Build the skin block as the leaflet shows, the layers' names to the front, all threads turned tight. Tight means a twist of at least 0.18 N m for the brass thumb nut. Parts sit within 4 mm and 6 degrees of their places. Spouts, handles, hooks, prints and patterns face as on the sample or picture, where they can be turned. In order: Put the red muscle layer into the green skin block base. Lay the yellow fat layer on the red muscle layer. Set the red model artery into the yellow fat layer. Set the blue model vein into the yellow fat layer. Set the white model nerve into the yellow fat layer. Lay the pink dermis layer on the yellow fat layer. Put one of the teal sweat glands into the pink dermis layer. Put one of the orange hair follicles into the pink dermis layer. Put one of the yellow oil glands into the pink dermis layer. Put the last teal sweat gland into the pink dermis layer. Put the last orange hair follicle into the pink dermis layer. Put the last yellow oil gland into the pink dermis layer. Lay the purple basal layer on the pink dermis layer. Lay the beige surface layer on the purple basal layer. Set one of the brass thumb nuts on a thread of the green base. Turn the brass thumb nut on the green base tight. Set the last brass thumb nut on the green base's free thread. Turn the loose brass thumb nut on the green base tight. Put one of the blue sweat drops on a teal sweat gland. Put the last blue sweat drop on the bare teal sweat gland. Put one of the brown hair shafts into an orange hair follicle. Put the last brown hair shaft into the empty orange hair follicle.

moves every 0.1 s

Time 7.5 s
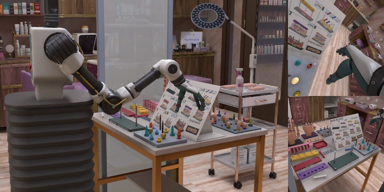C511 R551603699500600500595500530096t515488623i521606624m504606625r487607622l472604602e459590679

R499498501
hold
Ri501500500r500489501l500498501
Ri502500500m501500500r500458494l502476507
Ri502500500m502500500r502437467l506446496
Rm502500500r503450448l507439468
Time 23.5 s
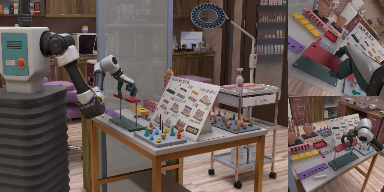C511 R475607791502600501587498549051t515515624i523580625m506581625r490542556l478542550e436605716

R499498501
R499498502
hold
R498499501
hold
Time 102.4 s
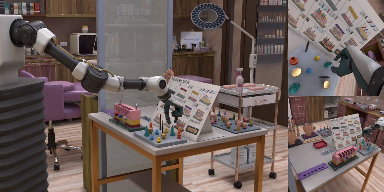C511 R534625724500600500584500554011t515528625i515565625m506544574r490540566l478539559e444563672

hold
R500503503
R501509506500501499500
R500515506
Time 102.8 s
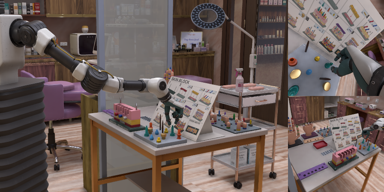C511 R535627725500600500585500553011t515528625i515565625m506544574r490540566l478539559e443565675

R498516503t500507500i500496500
R498514501
R498510500t500506500i500496500
R498505500t500506500i500496500
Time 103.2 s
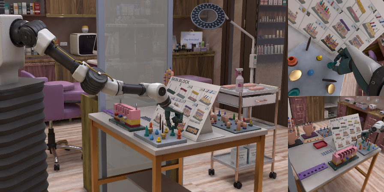C511 R535633726500600500585500553003t515535625i515561625m506544574r490540566l478539559e442567680

Rt500505500i500496500
Rt500501499i500497500
Rt501504498i501496499m500500499r500500499
Rt501508497i501493497m500500497r500500497l501500497
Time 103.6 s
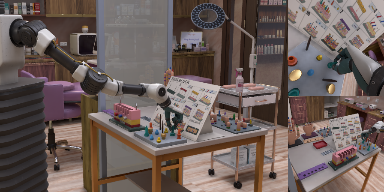C511 R535633726500600500585500553001t515536624i516560626m506544574r490540566l478539559e442567681

hold
Rt501508498m500500497r500500497
R498492500m500500497r500500497l500500498
R498482499m500500497l500500498
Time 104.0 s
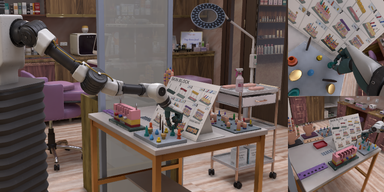C511 R535633726500600500585500553000t515537624i516560625m507544571r490540562l479539556e442567680

R498470499i501493498m500500497r500500497l500500498
R496462501500499500500t500507498m500500497l500501498
R490461505500496500500
R480469509500491500500m500500497r500501498l500501498
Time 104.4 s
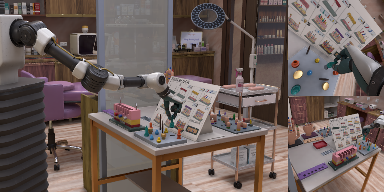C511 R533619727501600500583499556000t515537624i516560625m507544567r490540559l479540554e444563671

R469477515500487500500
R460484519500483501500
R455487522500481501500r499501499
R454488523500480500500
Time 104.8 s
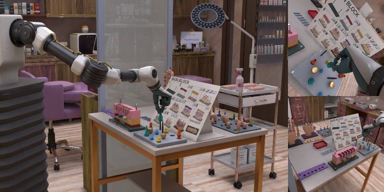C511 R520614734501600500570500571000t515537624i516560625m507544565r490541558l478541552e445556660

R454488524500479500500
R455488525500479501500
R456488527501479501500
R459488529501480501500
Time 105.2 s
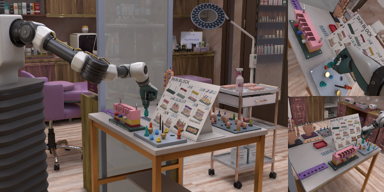C511 R500609745501600500544500590000t515537624i516560625m507544565r490542557l478541552e446552656

R461488530500480500500
R463488533500480500500
R466488534500480500500
R468488537500479501500
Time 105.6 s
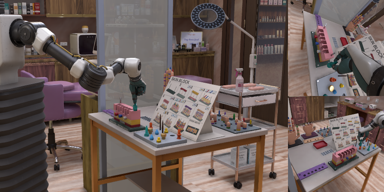C511 R488605756501600500521500598000t515537624i516560625m507544565r490542557l478541552e443561663

R471488539500480501500
R474489541500480500500
R476489543500480500500
R478488545500480500500
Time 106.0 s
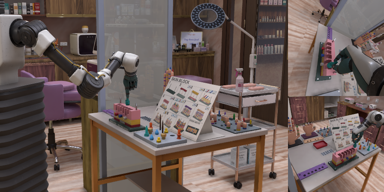C511 R477601772500600500493500600000t515537624i516560625m507544565r490542557l478541552e438573685

R480488546500480500500
R480488547500480500500
R480488546500480500500
R480488545501480499500
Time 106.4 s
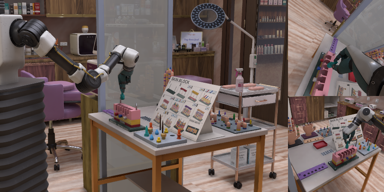C511 R469597794500600500463500593000t515537624i516560625m507544565r490542557l478541552e432573712

R483495539501483499500
R486507531500487500500
R491518520500491500500
R495523510
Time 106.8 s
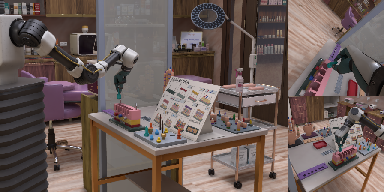C511 R464601805500600500447500585000t515537624i516560625m507544565r490542557l478541552e427567729

R498519502
R498510499
hold
R498498500
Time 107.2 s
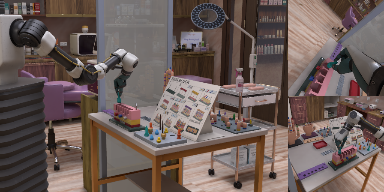C511 R464605805500600501447500585000t515537624i516560625m507544565r490542557l478541552e426568729

hold
R499499500
R499503499500499500500
R499508498
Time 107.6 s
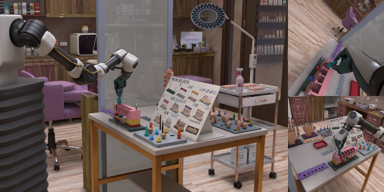C511 R464607805500600500447500585000t515537624i516560625m507544565r490542557l478541552e426567729

R498513498
R498517498
R498518499
R499516499t501505499i501495499r500501500
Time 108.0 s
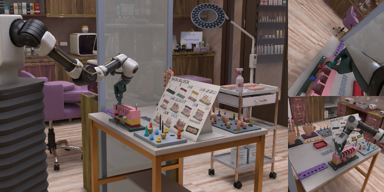C511 R464614805500600500446500584000t515537624i516560625m507544565r490542557l478541552e425568729

R499510499t500502500i500498500r500501500
R499504499t500499500i500501500r500499500
Rt500497500i500503500r500499500
Rt500495499i500505499
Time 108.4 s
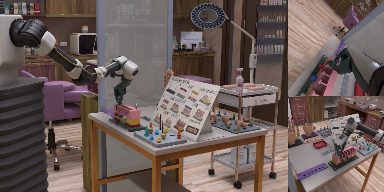C511 R464616805500600500446500584003t515535625i516562625m507544565r490541558l478541552e425568729

Rt500492500i499506500m500499503r500500503l500500502
Rt500494500i499502500m500498504r500500504l500499503
Rm500500507r500499503
R499493499r500500502
